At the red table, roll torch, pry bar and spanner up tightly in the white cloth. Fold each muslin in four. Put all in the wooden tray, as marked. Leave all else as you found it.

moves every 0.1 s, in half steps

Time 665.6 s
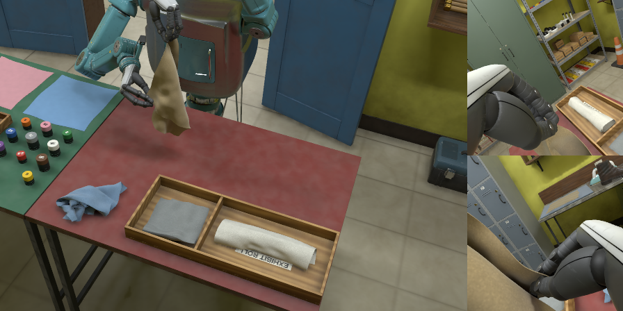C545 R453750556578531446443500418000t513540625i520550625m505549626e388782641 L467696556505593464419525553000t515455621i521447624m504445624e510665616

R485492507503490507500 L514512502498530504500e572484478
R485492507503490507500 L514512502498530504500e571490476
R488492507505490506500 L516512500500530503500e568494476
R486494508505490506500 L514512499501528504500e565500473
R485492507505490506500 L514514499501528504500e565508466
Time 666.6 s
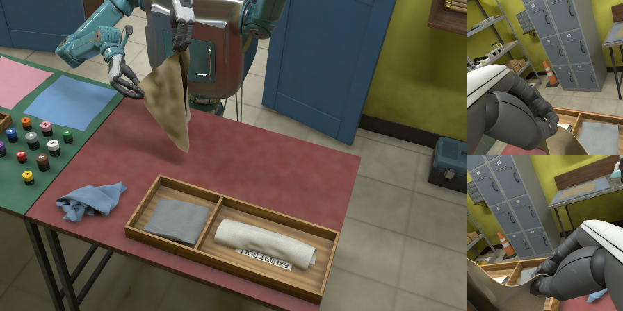C545 R446747561581546463459499409000t513540625i520550625m505549626e374770642 L473703557479593468456520588000t515454621i521447624m504445624e545668600

R485492510504490512500 L514518502504530505500e559542458
R486494511504490512500 L514518502502528506500e555544460
R484494513505490509500 L514518502502528506500e552548463
R484492513505490509500 L514518502504528505500e549552465
R485492510504490512500 L514520502504530505500e546554471
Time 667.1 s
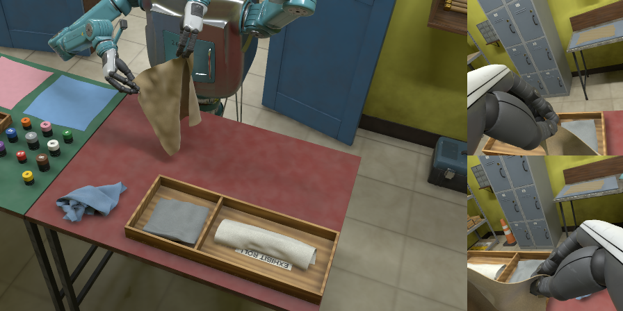C545 R442746565579555473467500405000t513540625i520550625m505549626e369763643 L477708558468592478480517597000t515454621i521447624m504445624e560680590

R486492511504490512500 L513520500502530506500e549550481
R486492511503490510500 L513520500502530506500
R486492514503490510500 L513520503504528505500
R487492516504490512500 L512522506504528505500
R487492516503488513500 L512524506505530503500
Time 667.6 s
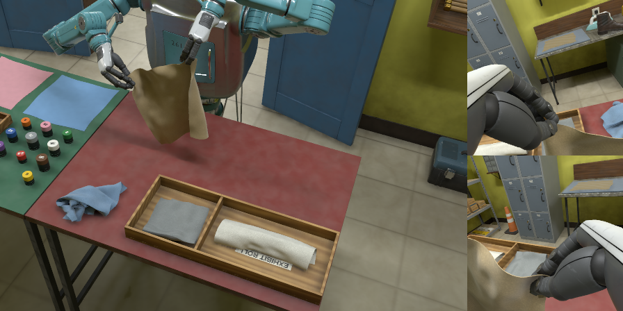C545 R438744568575564482476500403000t513540625i519550625m505549626e366757643 L480713559459591490506514599000t515455621i521447624m504445624e572692587

R488492517503486513500 L511526507505530503500
R491490520503486516500 L511528507505528503500
R492490522503486516500 L509532508507528502500
R492490522503486516500 L509532508507530502500
R490490523501488514500 L509530508507530502500
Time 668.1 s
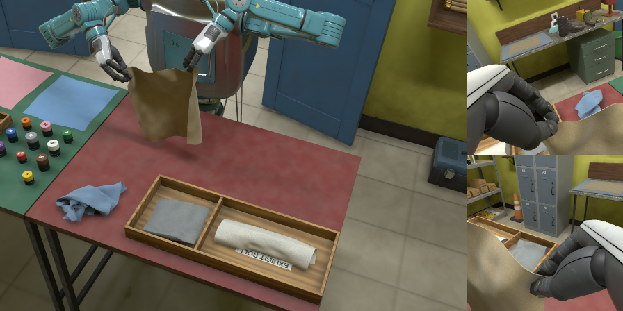C545 R435742574567574492489499401000t513540625i519550625m505549626e363752643 L482721561456590506532509594000t515454621i521447624m504445624e581703587

R492490522501488514500 L509530508506530501500
R493490523503486516500 L510530510506528501500
R493490523503486516500 L509532511507528502500
R494490525503484516500 L507532512507528502500
R499490527501484517500 L507530512507530502500e512518506
